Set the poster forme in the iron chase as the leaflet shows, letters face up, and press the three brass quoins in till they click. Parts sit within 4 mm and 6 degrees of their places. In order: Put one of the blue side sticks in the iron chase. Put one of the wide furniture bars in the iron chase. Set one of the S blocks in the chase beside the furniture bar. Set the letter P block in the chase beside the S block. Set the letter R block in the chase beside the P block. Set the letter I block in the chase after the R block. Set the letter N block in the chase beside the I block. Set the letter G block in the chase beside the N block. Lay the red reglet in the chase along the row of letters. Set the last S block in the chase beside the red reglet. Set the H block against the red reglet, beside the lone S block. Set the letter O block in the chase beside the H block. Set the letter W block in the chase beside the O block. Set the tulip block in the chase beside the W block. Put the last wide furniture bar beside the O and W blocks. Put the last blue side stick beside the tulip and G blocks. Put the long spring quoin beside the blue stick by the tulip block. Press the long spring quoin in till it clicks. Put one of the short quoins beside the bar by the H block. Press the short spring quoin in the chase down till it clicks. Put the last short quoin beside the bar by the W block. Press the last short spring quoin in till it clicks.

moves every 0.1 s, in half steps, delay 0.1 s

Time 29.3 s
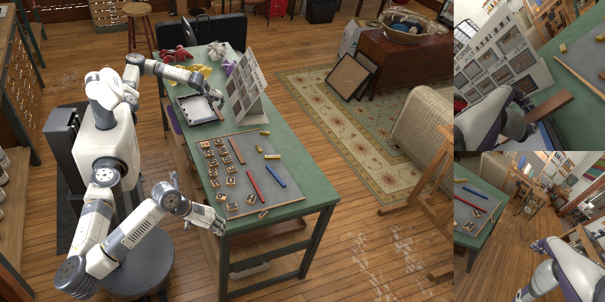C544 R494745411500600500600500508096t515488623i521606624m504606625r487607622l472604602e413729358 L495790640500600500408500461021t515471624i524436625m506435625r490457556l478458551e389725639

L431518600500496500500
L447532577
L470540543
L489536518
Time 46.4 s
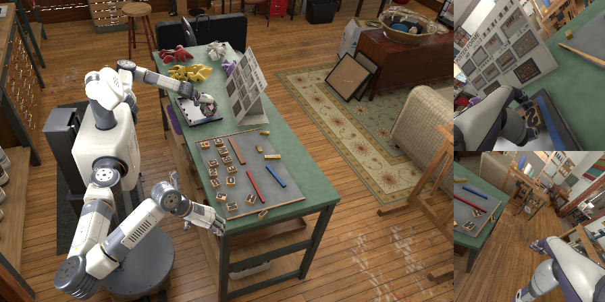C544 R494745411500600500600500508096t515488623i521606624m504606625r487607622l472604602e413728358 L489804640510599508410512458038t514480624i524428625m506428625r490458556l478458551e382738638

Lt501500500i500498500m500498500r500501500
L502502499502500496500t500502500i500496500m500496500r500501500
L502500499504500491500i500495500m500496500
L503498501i500497500m500497500
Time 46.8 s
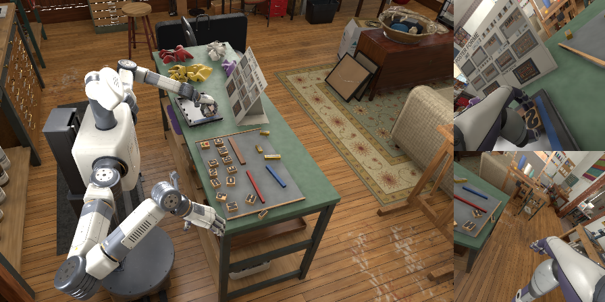C544 R494745411500600500600500508096t515488623i521606624m504606625r487607622l472604602e413729358 L489804640513599509410515458044t514483625i524424625m506424625r490458556l478458551e382738638

L505498501502500496500m500498500r500500502l500501501
Lt501500500
Ll500500501
L501500502t501499499
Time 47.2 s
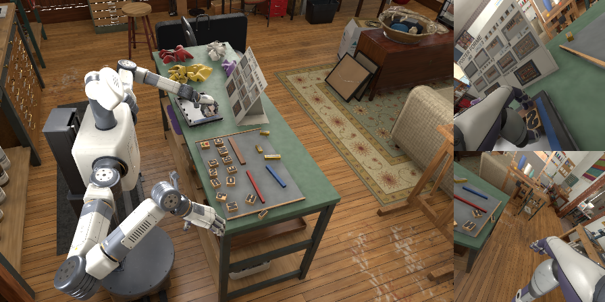C544 R494745411500600500600500508096t515488623i521606624m504606625r487607622l472604602e413729358 L490804640514598510411517458048t514485625i524423625m506422625r490458558l478459552e382738638

Lt501498499
hold
Lt501497500
hold
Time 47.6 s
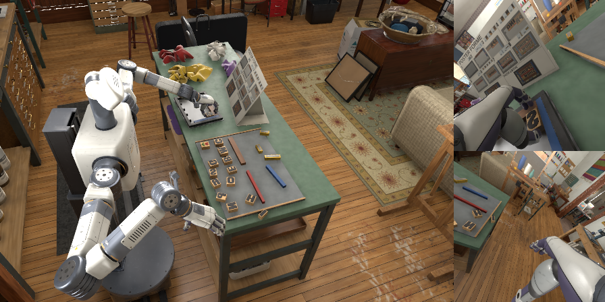C544 R494745411500600500600500508096t515488623i521606624m504606625r487607622l472604602e413729358 L490804640514598510411517458048t515485624i524423625m506422625r490458558l478459552e382738638

L500480500
L502454499t500497500m500499500
L505438469498504501500
L510440429498510501500t500501500i500498500m500498500l501501501
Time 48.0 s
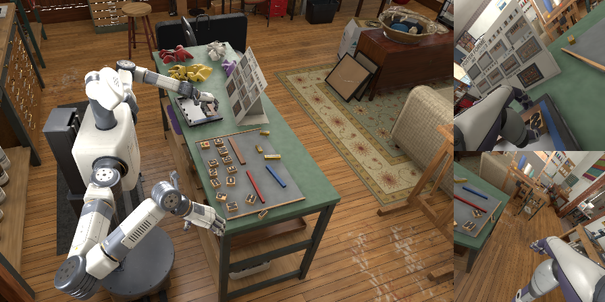C544 R494745411500600500600500508096t515488623i521606624m504606625r487607622l472604602e413728358 L490796638514598510410517459046t515483624i524423625m506422625r490458558l478459552e381738638

L516458391498516504500t500502500m500499500r500500502l501501504
L519480369498518504500t500503500i500497500m500499500r500500504
L520496359499518505500m500499500
L520500359499518505500r499500503l500500502
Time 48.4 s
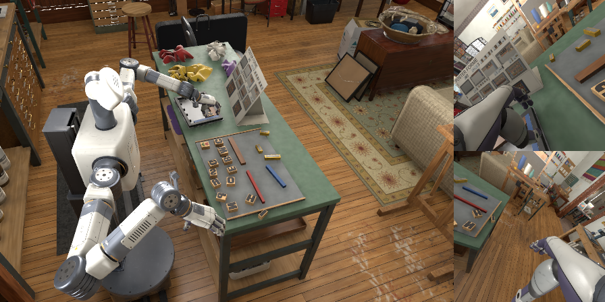C544 R494745411500600500600500508096t515488623i521606624m504606625r487607622l472604602e413729358 L494791614513599507406515469050t515485624i524420625m507420625r490458562l479460556e390735640

L520500359496520505500
Re500502500 L519502362496520505500r500500502l500500502e612466497
L520502359498518504500r500500502e628462486
L522500358499518505500l500500502e640458474
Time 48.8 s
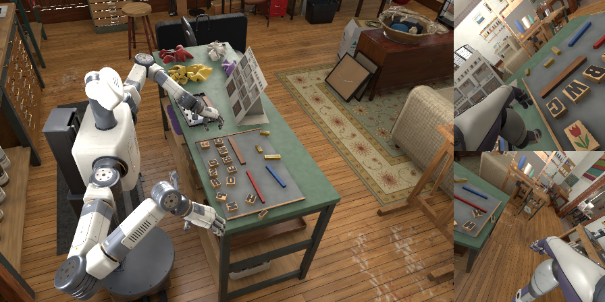C544 R494745411500600500600500508096t515488623i521606624m504606625r487607622l472604602e413729358 L497791585511599504402511482051t515486624i524420625m507420625r490458564l478460558e412728639

L520500359499520505500r500501501e639462461
L521498361499520505500r500501501
L518500360499520505500l501501500
L519500357498518504500r500501501l501501500
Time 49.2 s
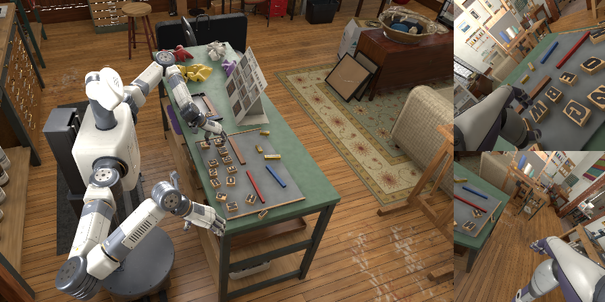C544 R494745411500600500600500508096t515488623i521606624m504606625r487607622l472604602e413729358 L501791557507600502400508495051t515486624i524420625m507420625r490459565l478460559e441721629

L520500359498518504500e623482405
L520500359499518505500e610482403
L520500359499520505500e600488393
L520500359499520505500e587498391
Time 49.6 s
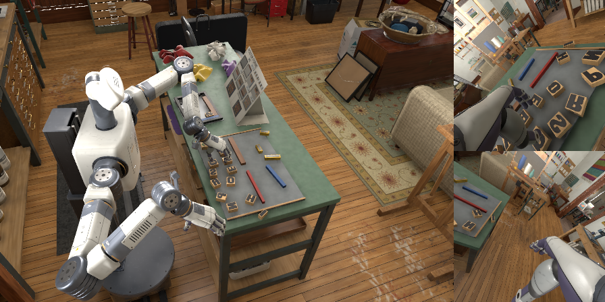C544 R494745411500600500600500508096t515488623i521606624m504606625r487607622l472604602e413729358 L505791528504600501400504508051t515486624i524420625m507420625r490460566l479461559e464718609

L518500360499520503500e576498384
L519500362499518503500
L517502374499516503500
L516510391500514504500
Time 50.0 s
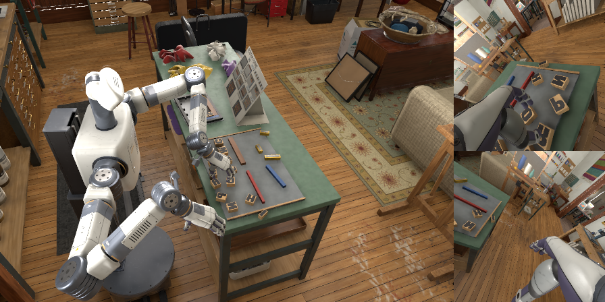C544 R494745411500600500600500508096t515488623i521606624m504606625r487607622l472604602e413729358 L509791501501600501402501520051t515486624i524420625m507420625r490460566l479461559e478719585

L510522429499510503500
L506532466
L500528493
hold
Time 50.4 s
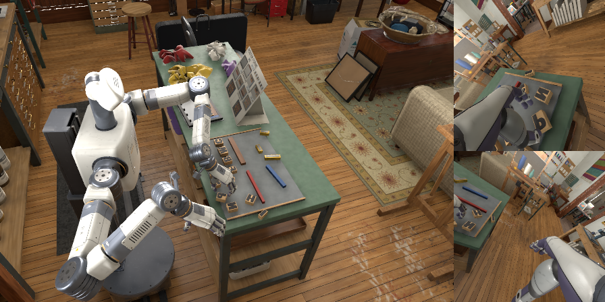C544 R494745411500600500600500508096t515488623i521606624m504606625r487607622l472604602e413729358 L510796491500600501403500525051t515486624i524420625m507420625r490460566l479461559e481722577

hold
hold
L498518501
L497536502t500495500i500505500m500505500
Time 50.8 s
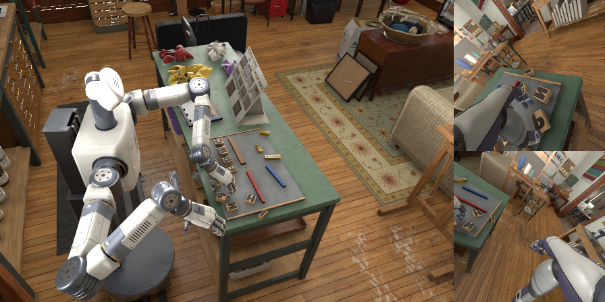C544 R494745411500600500600500508096t515488623i521606624m504606625r487607622l472604602e413729358 L510798491500600500403500525051t515486624i524420625m507420625r490460566l479461559e481723577

L497544502
L498538501t500495500i500505500m500505500
L500524500t500496500i500504500m500505500
Li500504500m500505500
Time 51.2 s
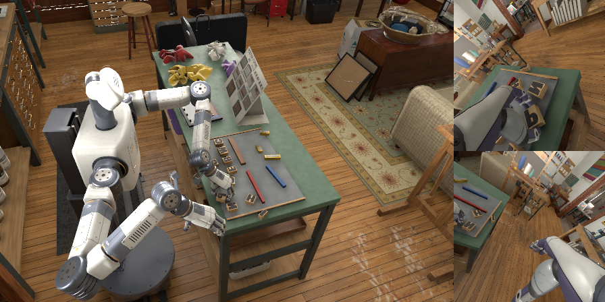C544 R494745411500600500600500508096t515488623i521606624m504606625r487607622l472604602e413729358 L509805491500600500403500525041t515481624i524426625m506426625r490460566l479461559e482728576

Lt500501500i500501500m499500500
Lt500494499i500501500m500502499r500500499
Lt501487498i499504499m500505498r500500497l500500498
Lt501482497i499507499m500508498l501500497
Lr500500497
Lt501483497i499509499m500509498r500500497l501499497
